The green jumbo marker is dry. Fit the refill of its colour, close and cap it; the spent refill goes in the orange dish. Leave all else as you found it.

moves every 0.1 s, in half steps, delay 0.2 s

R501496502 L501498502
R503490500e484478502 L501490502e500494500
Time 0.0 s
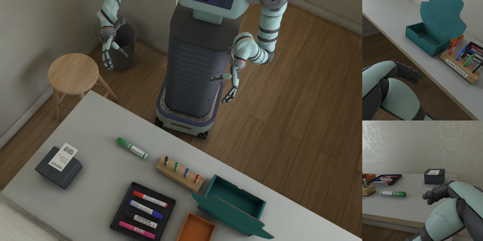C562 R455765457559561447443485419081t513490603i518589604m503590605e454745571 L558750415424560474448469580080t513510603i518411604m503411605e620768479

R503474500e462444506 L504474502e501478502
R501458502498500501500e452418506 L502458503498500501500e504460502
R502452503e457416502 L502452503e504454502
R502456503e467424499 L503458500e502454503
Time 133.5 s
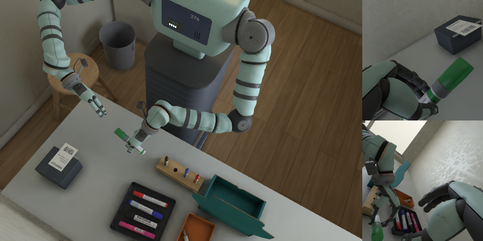C562 R446735381541588474554454429049t513508604i518570605m503570606e400702478 L474773365474595515548499588016t512477605i518449606m503447605e573740377

R491492512 L501540512481500464500t504480494
L503550508487500480500
L502546503
L503534500499500498500
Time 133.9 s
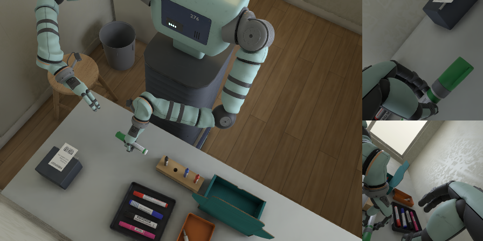C562 R442733385541587474554454429049t513508604i518570605m503570606e400701483 L474782367505600498548500588016t512477605i518449606m503447605e559740380

L503526500
L504522502
L502520503
L501520502
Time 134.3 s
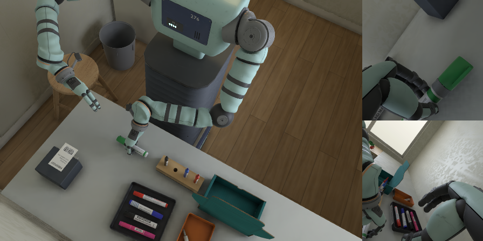C562 R442733385541588475554454429049t513508604i518570605m503570606e400701483 L475790367507600496548500588016t513477605i518449606m503447605e558741382

R503498500 L503512500
hold
hold
hold
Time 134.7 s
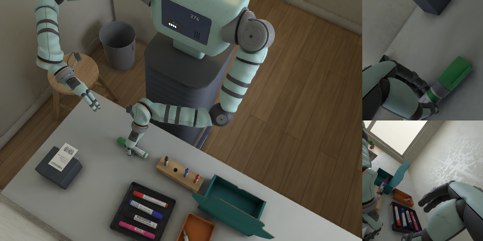C562 R442733385541588475554454429049t513508604i518570605m503570606e400701483 L475794368507600496548500588016t513477605i518449606m503447605e557741383

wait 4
L503498500500502500500t501490497i499508497m500502499
Lt499500500i500501500m500501500
Lt500501500i500499500m500499500
Lt500501500i500498500m500498500
R503496500 Lt501501500i500498500m500497500
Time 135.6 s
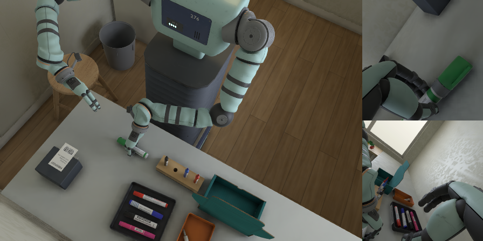C562 R442733385541588475554454429049t513508604i518570605m503570606e400701482 L475794368507600496548500588017t513478605i518448606m503447605e558741383

L503496500t500502500i500497500m500497500
L503486500t500504499i500493499m500495500e497494492
L501474502500498500500t500502499i500495499m500497500
L501456502
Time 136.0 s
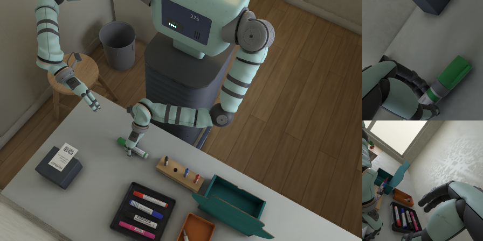C562 R442733385541588475554454429049t513508604i518570605m503570606e400701482 L475794368507600496548500588022t513480605i518446606m503444605e558741383

L507444502t500499500
L527438513
L550440528e538514504
L570452538
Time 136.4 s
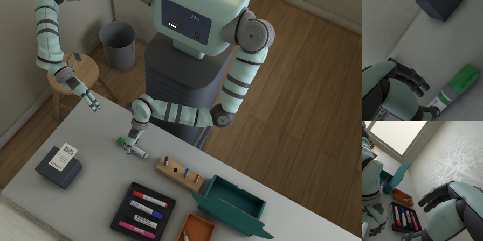C562 R442733385541587475554454429049t513508604i518570605m503570606e400701482 L475786368507600496548500588028t513481604i518441605m503442605e558741382

L579464543
L570474538
L553480528
L529490516e520506507
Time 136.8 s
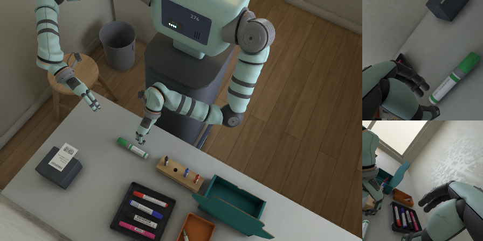C562 R442733385541587475554454429049t513508604i518570605m503570606e400701482 L488775375506600496548500588027t513481605i518441605m503442605e570746385

R502498499
L503498500
hold
hold
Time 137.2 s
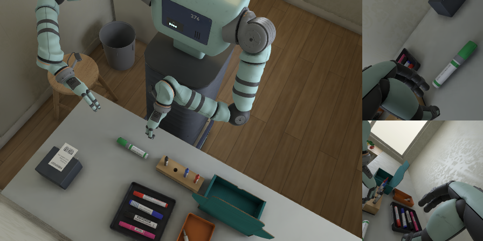C562 R442733385541588475554454429049t513508604i518570605m503570606e400701482 L495773379507600496548500588027t513481605i518441605m503442605e575748388

hold
hold
hold
hold
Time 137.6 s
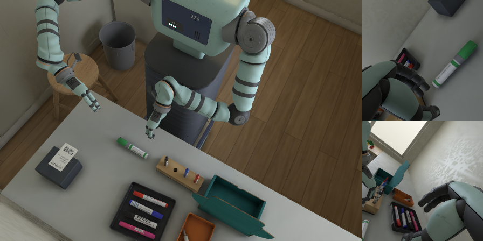C562 R442733385541588475554454429049t513508604i518570605m503570606e400701482 L495773379507600496548500588027t513481605i518441605m503442605e575748388

hold
hold
hold
hold
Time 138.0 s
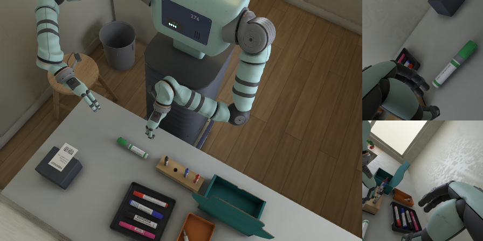C562 R442733385541588475554454429049t513508604i518570605m503570606e400701482 L495773379507600496548500588027t513481605i518441605m503442605e575748388

hold
hold
hold
hold
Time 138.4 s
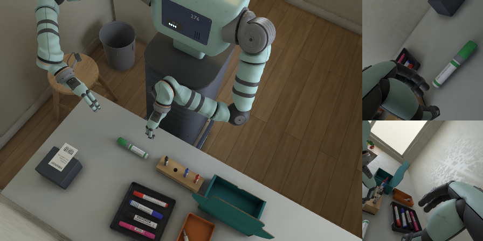C562 R442733385541588475554454429049t513508604i518570605m503570606e400701482 L495773379507600496548500588027t513481605i518441605m503442605e575748388

done
